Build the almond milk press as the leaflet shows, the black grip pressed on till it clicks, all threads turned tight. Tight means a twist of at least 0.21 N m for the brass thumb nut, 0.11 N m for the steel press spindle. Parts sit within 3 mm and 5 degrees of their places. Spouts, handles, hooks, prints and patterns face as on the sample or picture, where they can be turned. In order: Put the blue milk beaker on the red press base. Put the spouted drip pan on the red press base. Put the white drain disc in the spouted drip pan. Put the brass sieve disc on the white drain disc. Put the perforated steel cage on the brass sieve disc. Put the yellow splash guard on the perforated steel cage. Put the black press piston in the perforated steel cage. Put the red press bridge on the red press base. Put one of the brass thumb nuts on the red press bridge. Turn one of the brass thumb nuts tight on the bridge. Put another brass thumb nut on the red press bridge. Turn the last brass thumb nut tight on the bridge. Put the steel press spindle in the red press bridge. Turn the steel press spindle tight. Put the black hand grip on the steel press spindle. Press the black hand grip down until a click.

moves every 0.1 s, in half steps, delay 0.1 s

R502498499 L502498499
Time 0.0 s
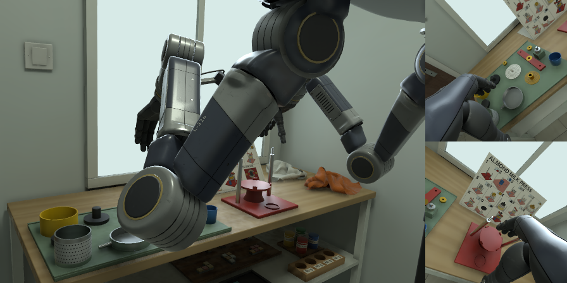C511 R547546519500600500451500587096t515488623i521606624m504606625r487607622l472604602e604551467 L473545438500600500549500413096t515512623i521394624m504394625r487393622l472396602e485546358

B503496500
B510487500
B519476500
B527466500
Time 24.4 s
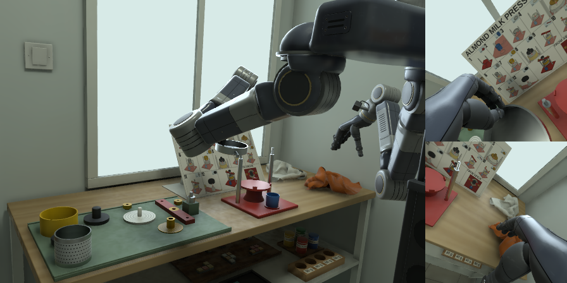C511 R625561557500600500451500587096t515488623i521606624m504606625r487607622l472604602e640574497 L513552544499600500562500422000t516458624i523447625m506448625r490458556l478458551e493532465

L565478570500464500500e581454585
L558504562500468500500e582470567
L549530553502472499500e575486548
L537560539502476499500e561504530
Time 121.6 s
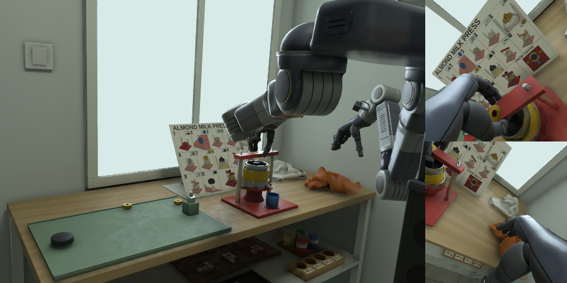C511 R625561557500600500451500587096t515488623i521606624m504606625r487607622l472604602e639574497 L546567562488599494561503420039t515480624i523427625m506426625r490457556l478458551e520531483

Lt500503500r500501505l500501504
Lr500501503l501502504
Lt500499500i501500500r500499504l501501504
Ll501501504
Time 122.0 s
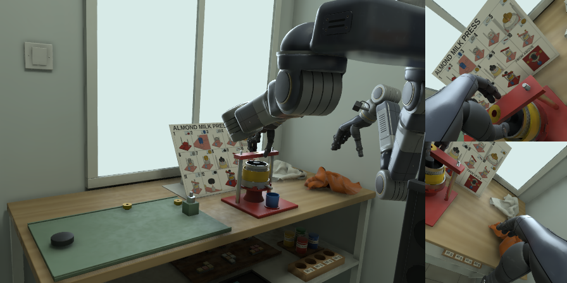C511 R625561557500600500451500587096t515488623i521606624m504606625r487607622l472604602e639574497 L546567562488599494561502420045t515483624i523424626m506424625r490459561l478461556e520531483

Lr500499503
L501496497r500500502
Ll500500501
L494490496r500501501
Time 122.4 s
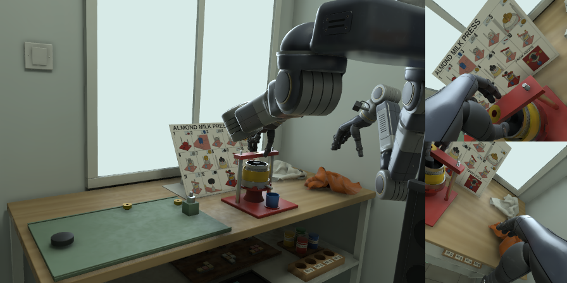C511 R625561557500600500451500587096t515488623i521606624m504606625r487607622l472604602e639574497 L546567562488599494560503420044t515483624i524424626m506424625r490459565l479461559e520531483

L483480492r500501501
L470470487501498497500
L452466480501496497500
L432466473503494497500
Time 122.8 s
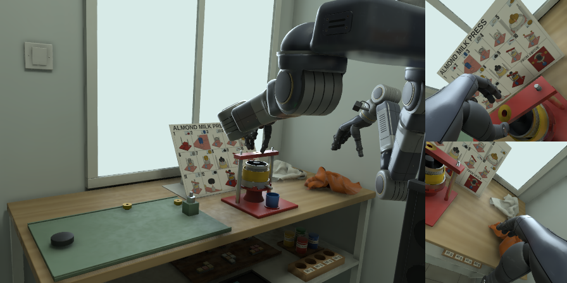C511 R625561557500600500451500587096t515488623i521606624m504606625r487607622l472604602e639574497 L540562560489599495562502421044t515483624i524424626m506424625r490460566l478461560e515530481

L417472469503492497500e438500468
L409488466503492497500
L409506466503492497500
L411526467501492497500
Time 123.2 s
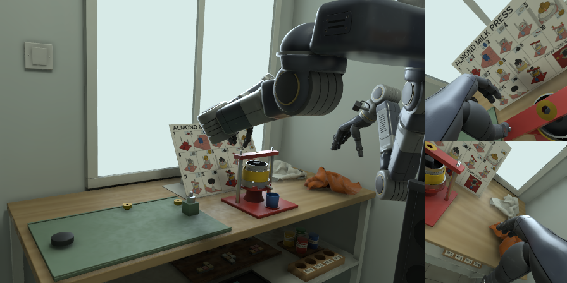C511 R625561557500600500451500587096t515488623i521606624m504606625r487607622l472604602e639574497 L521559553492600497566503425044t515483624i524424626m506424625r490460566l478461560e502533472

L417546469501492497500
L421560469503492497500e464538442
L424568470503494497500e470536441
L424570472503494497500
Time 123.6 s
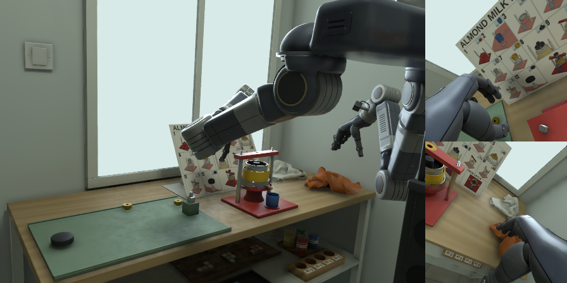C511 R625561557500600500451500587096t515488623i521606624m504606625r487607622l472604602e639574497 L503572547495600498571502429044t515483624i524424626m506424625r490460566l478461560e494541459

L426570471501492497500
L426570471501492497500
L424570472503494497500
L430568474503494497500e492524456
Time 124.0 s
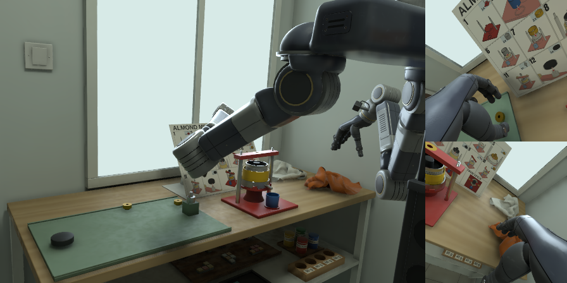C511 R625561557500600500451500587096t515488623i521606624m504606625r487607622l472604602e639574497 L486587541498600499574501433044t515483624i524424626m506424625r490460566l478461560e492550447

L439564476501494497500e496518467
L453556481502494499500e502516475
L468546486502496499500
L481530491
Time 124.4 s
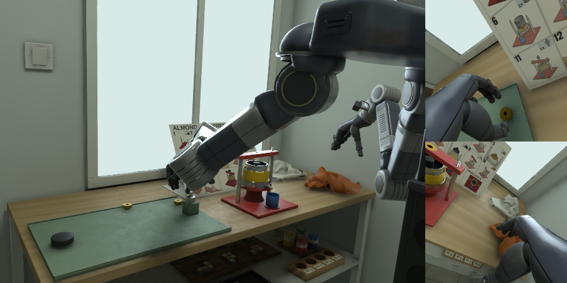C511 R625561557500600500451500587096t515488623i521606624m504606625r487607622l472604602e639574497 L476599537500600499577500436044t515483624i524424626m506424625r490460566l478461560e491552442

L491512495
hold
L502498499
hold
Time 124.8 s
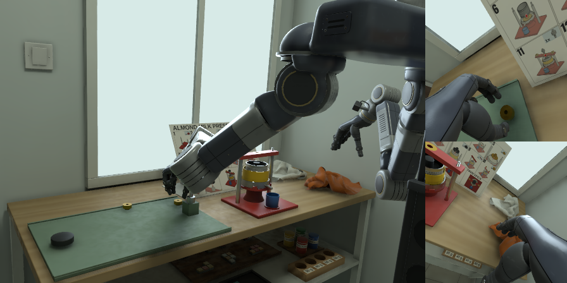C511 R625561557500600500451500587096t515488623i521606624m504606625r487607622l472604602e639574497 L474602537500600500577500436044t515483624i524424626m506424625r490460566l478461560e492554440

hold
hold
L502498499
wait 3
L502516499
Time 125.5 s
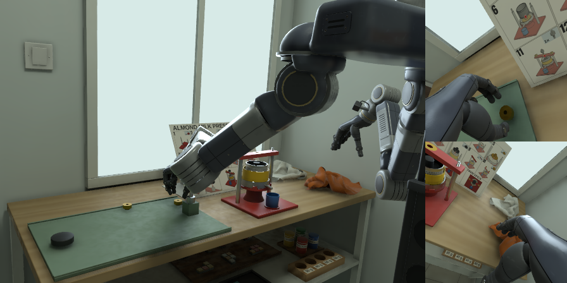C511 R625561557500600500451500587096t515488623i521606624m504606625r487607622l472604602e639574497 L474602537500600500577500436044t515483624i524424626m506424625r490460566l478461560e492554441

L502532499
L502534499
L501526497
L501512497
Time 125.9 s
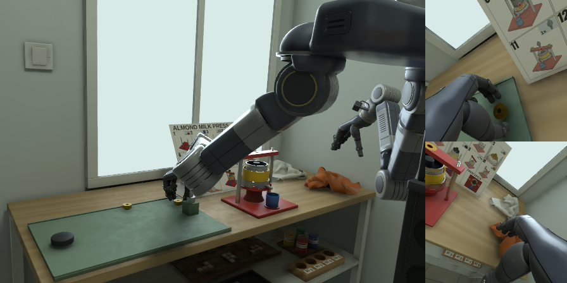C511 R625561557500600500451500587096t515488623i521606624m504606625r487607622l472604602e639574497 L475608537500600499577500436044t515483624i524424626m506424625r490460566l478461560e493555441

hold
hold
Lt500496500i500505500m500504500
Lt500495500i500506500m500505500
Li500506500m500505500
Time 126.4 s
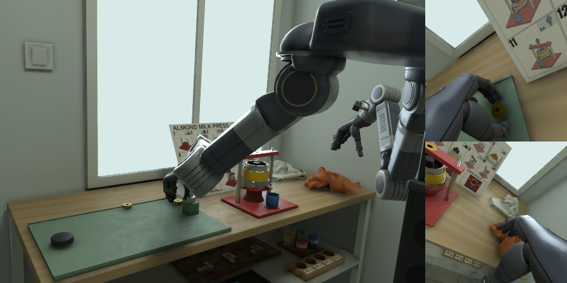C511 R625561557500600500451500587096t515488623i521606624m504606625r487607622l472604602e639574497 L475609537500600500577500436038t515480624i524428626m506427625r490460566l478461560e494556441

Lt500496500i500506500m500505500
Li500506500m500505500
Lt500497500i500506500m500505500
Lt500497500i500507500m500505500
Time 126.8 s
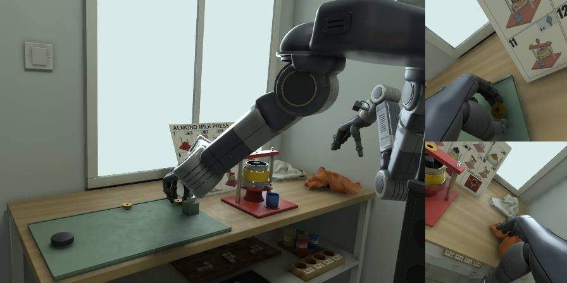C511 R625561557500600500451500587096t515488623i521606624m504606625r487607622l472604602e639574497 L475609537500600500577500436028t515476624i524434626m506432625r490460566l478461560e494556441

Lt500496500i500507500m500505500
Lt500501500i499501499m500505500
Lt500497500i499504499m500501500
Lt500491498i499506498m500502498r500500499l500499499
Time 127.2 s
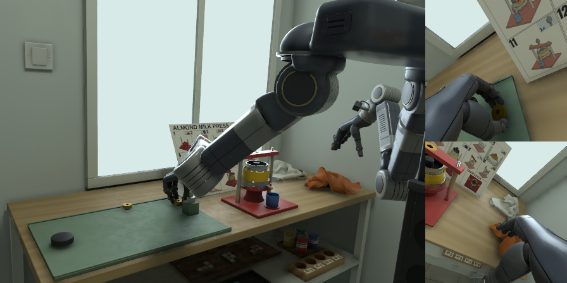C511 R625561557500600500451500587096t515488623i521606624m504606625r487607622l472604602e639574497 L475609537500600500577500436025t515477625i524438626m506437626r490460566l478461560e494556441

Lt501485497i499508498m500504498r500500497l501500497
L502498499m500505498l501499497
L506488504t501486497i498508498m500506498r500500497
L514474511r500500497l501499498
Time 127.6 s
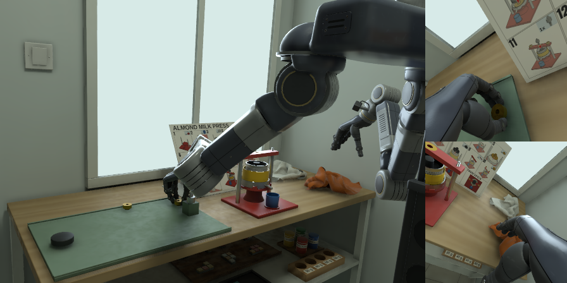C511 R625561557500600500451500587096t515488623i521606624m504606625r487607622l472604602e639574497 L475609538500600500577500436022t515475624i524439626m506436625r490460563l479460556e494555441

L529460522500498500500m500507498l500500498
L543452534500496500500t502486496r500500497l500500498e501476541
L555448541500496500500t502485496i499509497l500500498e506470554
L563444549500496500500r500499497l500499498e514468562
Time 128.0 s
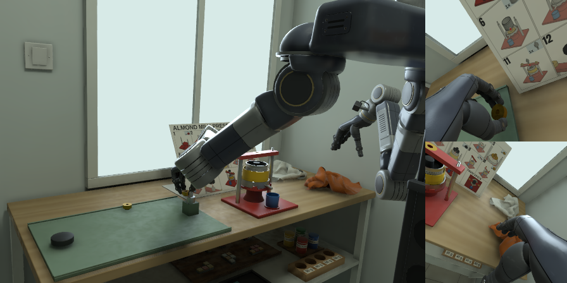C511 R625561557500600500451500587096t515488623i521606624m504606625r487607622l472604602e639574497 L484599545500600500578500438022t515475624i524439626m506437626r490460559l479460554e494551449

L570442550500496500500t501485496m499507497l500499498e523466567
L573442547500496500500e527466567
L574442544500496500500r500499498l500499498e532464564
L575442542500496500500e538462562
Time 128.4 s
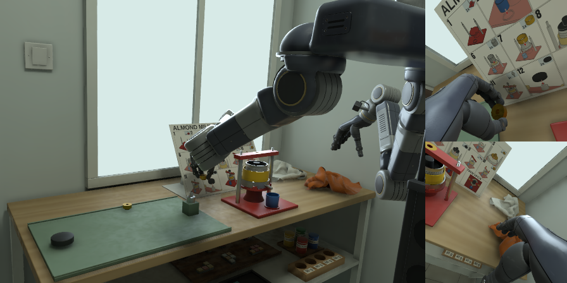C511 R625561557500600500451500587096t515488623i521606624m504606625r487607622l472604602e639574497 L499587556500600500580500440021t515474624i525440626m506437625r490459557l478459552e500544464

L578442538500496500500e543462560
L579444535500496500500r499499500e546460556
L579444531500496500500e549460553
L582442528500496500500e555458550
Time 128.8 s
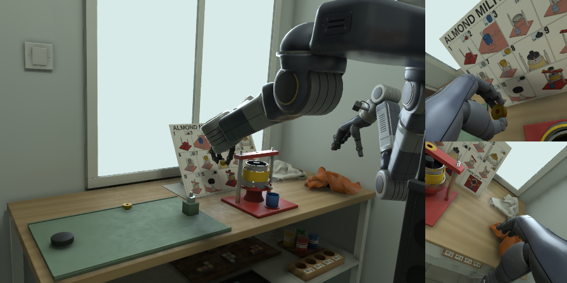C511 R625561557500600500451500587096t515488623i521606624m504606625r487607622l472604602e639574497 L517574564500600499582500443021t515474624i525440626m505437625r490458556l478458551e510535476

L583444525500496500500e559458546
L584446522503496501500e562456543
L587450519502496499500
L590452515500496500500
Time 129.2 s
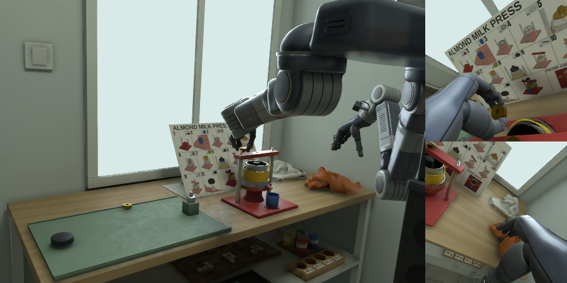C511 R625561557500600500451500587096t515488623i521606624m504606625r487607622l472604602e639574497 L536563570500600500584500445021t515474624i525440626m505437625r490457556l478458551e524526486

L591458513500496500500
L585466509500496500500
L571478504500496500500
L555490502
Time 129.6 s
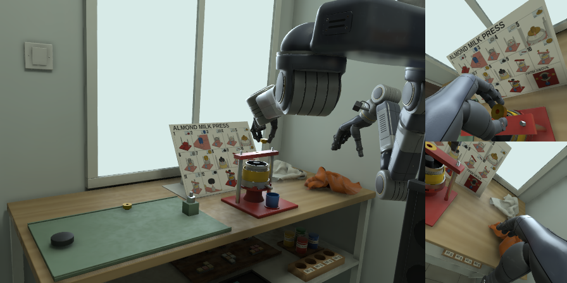C511 R625561557500600500451500587096t515488623i521606624m504606625r487607622l472604602e639574497 L555556573500600499586500448021t515474624i525440626m505437625r490457556l478458551e541518490

L535502500502498499500
L517510499
L505508498
hold
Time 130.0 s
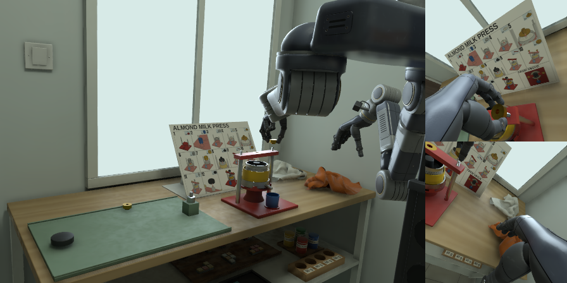C511 R625561557500600500451500587096t515488623i521606624m504606625r487607622l472604602e639574497 L560557574500600500586500449021t515474624i525440626m505437625r490457556l478458551e546517490

hold
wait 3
L498500495
L497500493
hold
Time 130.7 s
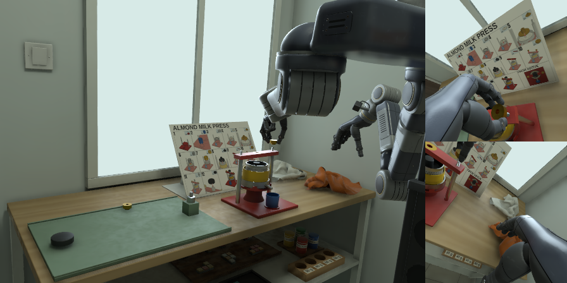C511 R625561557500600500451500587096t515488623i521606624m504606625r487607622l472604602e639574497 L560557573500600500586500449021t515474624i525440626m505437625r490457556l478458551e545517490

hold
hold
L499506498
L498514501
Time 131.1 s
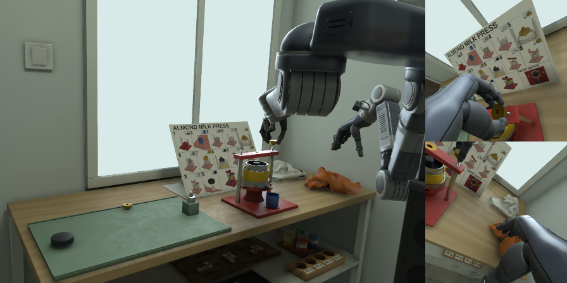C511 R625561557500600500451500587096t515488623i521606624m504606625r487607622l472604602e639574497 L560558573500600500586500449021t515474624i525440626m505437625r490457556l478458551e545518490

L498516501
L499514498
hold
L498500496
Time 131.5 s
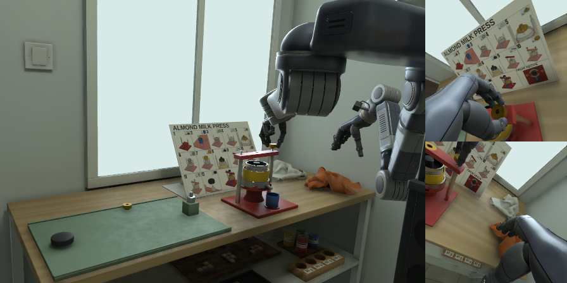C511 R625561557500600500451500587096t515488623i521606624m504606625r487607622l472604602e639574497 L560561574500600500586500449021t515474624i525440626m505437625r490457556l478458551e546519490

hold
hold
L498502496
L498508496500504500500
L500506496500524500500
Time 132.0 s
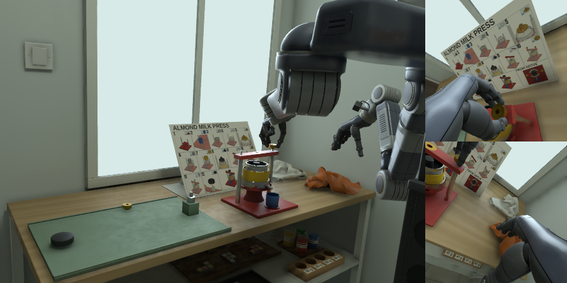C511 R625561557500600500451500587096t515488623i521606624m504606625r487607622l472604602e639574497 L560562574500600500586500449021t515474624i525440626m505437625r490457556l478458551e546519490

L499500498500550500500
L499500498500572500500e417534486
L501500497500586500500t499485496m501506497
L500500496500592500500
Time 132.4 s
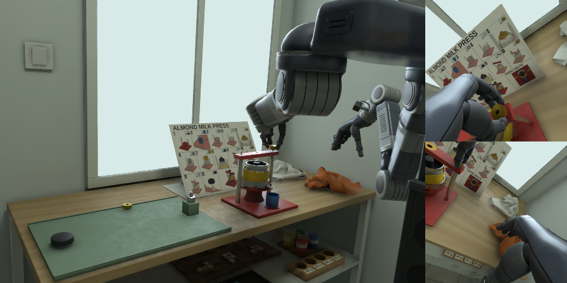C511 R625561557500600500451500587096t515488623i521606624m504606625r487607622l472604602e639574497 L560563574499600500557500418021t516475624i524440626m505437625r490457556l478458551e529527487

L500500496499592498500
L500500496499592498500e447512479
L500500496502592499500
L498500496502592499500
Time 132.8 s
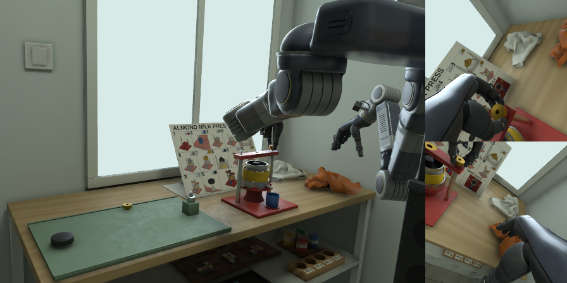C511 R625561557500600500451500587096t515488623i521606624m504606625r487607622l472604602e640574497 L561563574499600500491500400021t515474624i525440626m507437625r490457556l478458551e518531482

L498498496499588498500
L498498496499578498500
L498498496502564499500
L498498496502538499500
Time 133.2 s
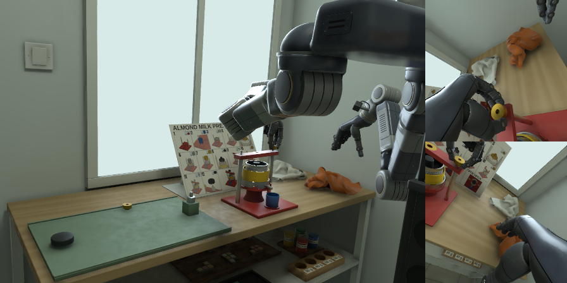C511 R625561557500600500451500587096t515488623i521606624m504606625r487607622l472604602e640574497 L561563574499600500439499421021t515474624i525440626m507437625r490457556l478458551e519529483

hold
hold
hold
Lt500492498i499504499m500504499
Lt500499500i500501500m500501500
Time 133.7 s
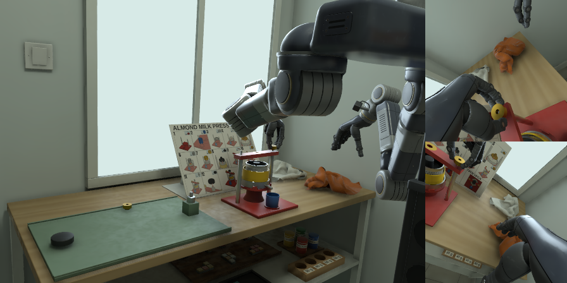C511 R625561557500600500451500587096t515488623i521606624m504606625r487607622l472604602e639574497 L561563573500600501427500432023t516475624i525439626m507436625r490457556l478458551e521527484

Lt500501500i500499500m500499500
L499500498500502500500t500502500i500497500m500497500
Lt500503500i500496500m500496500
Lt500507500i500490500m500493500r500501502l500501501
L500498496t500514500i499480499m500486500l500502504
Lt500510500i499484499r500502506l500501503
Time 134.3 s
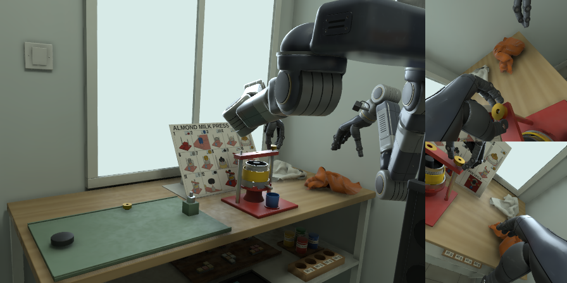C511 R625561558500600500451500587096t515488623i521606624m504606625r487607622l472604602e639574497 L560563574500600500426500432036t515481624i525431626m507430625r490458557l478459551e521527484

Lt500504500i499492499m500492500r500501504l501501505
hold
Lr500500502l500500503
Lr500500502l500500502
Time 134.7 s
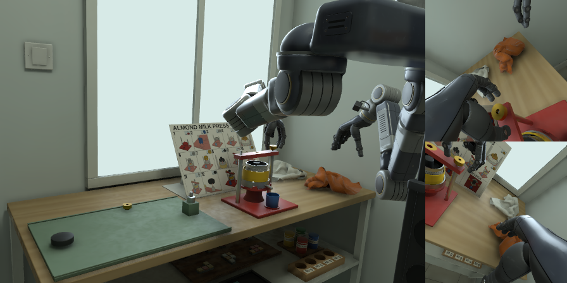C511 R625561557500600500451500587096t515488623i521606624m504606625r487607622l472604602e639574497 L561563574500600500426500432054t515488624i524419625m507419625r490459562l478460557e521527484

L505500502r500500502
L516504512r500500502l501500501
L517504523500496500500r500500502l501500501
L501500528500488500500
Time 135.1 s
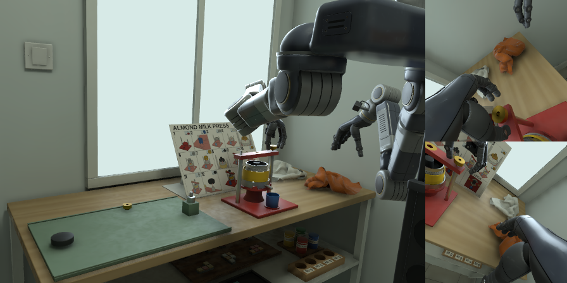C511 R625561557500600500451500587096t515488623i521606624m504606625r487607622l472604602e639574497 L563564576500600500426500432054t516488624i524419625m507419625r490459565l478460558e526524487

L495498528502484499500t499497500r500500501
L499498529502484499500t498493500
L510498522500482500500t498492500
L521498513500482500500t500491500
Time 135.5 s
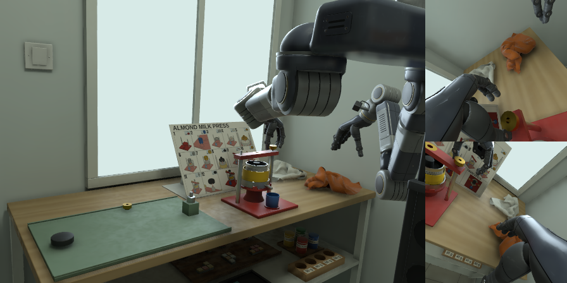C511 R625561557500600500451500587096t515488623i521606624m504606625r487607622l472604602e639574497 L562564582500600500435500424059t513493624i524419625m507419625r490460566l479460559e531520489

L525496502503482501500t502491500
L528496490503482501500t505491500
L525498478500482500500t509494500
L518498470499482498500t512500501e471522489
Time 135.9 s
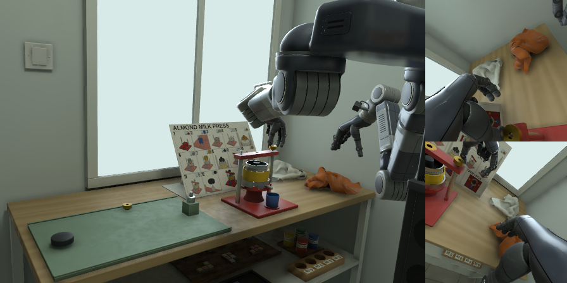C511 R625561558500600500451500587096t515488623i521606624m504606625r487607622l472604602e639574497 L566564584499600501445500416046t507479623i524419625m507419625r490460566l479460559e530523488

L501502467499482498500t512507501e463522486
L483504470500480500500t508510501e463520486
R497498497500498500500 L471504480500480500500t503511501
L466500491500482500500t500509501
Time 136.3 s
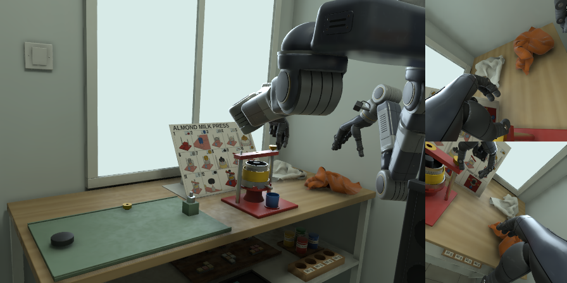C511 R625561557500600500451500587096t515488623i521606624m504606625r487607622l472604602e640574497 L567564578500600500457500410049t521483624i524419625m507419625r490460566l479460559e522527485

L465500500500484500500t496507500
L465500511500484500500t493505500
L469500520500482500500t492501500
L481498526500482500500t490496500
